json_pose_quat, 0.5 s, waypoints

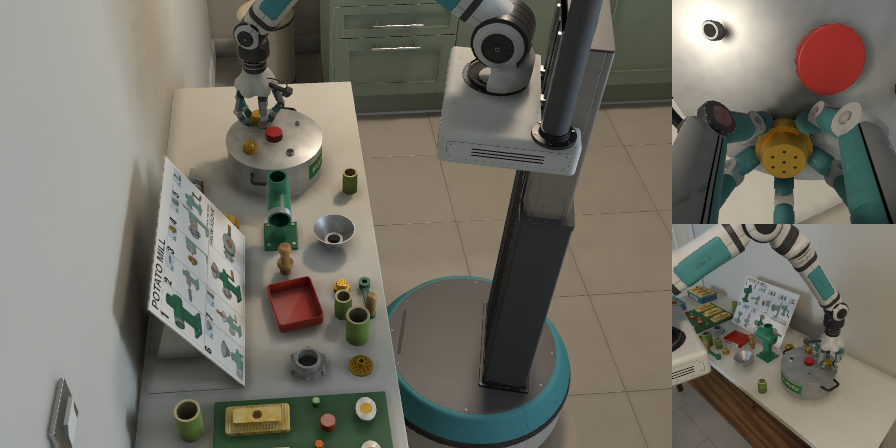R 632 -94 116, 0 0 -100, 98 21 0, 41, tips 0 -29 147, 28 -9 146, 16 23 146, -17 23 147, -27 -8 147. Base. Camera 154 1493 1380, 12 -70 -71, -98 -18 1
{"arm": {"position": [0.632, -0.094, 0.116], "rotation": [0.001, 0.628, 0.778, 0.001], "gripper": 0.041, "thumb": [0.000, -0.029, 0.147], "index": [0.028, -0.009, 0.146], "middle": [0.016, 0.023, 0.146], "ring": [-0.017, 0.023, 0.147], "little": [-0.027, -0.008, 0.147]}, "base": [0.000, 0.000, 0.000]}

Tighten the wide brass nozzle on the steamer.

{"arm": {"position": [0.632, -0.093, 0.116], "rotation": [0.001, 0.932, 0.362, -0.001], "gripper": 0.027, "thumb": [0.000, -0.021, 0.144], "index": [0.019, -0.008, 0.143], "middle": [0.011, 0.016, 0.143], "ring": [-0.011, 0.015, 0.142], "little": [-0.016, -0.005, 0.142]}}
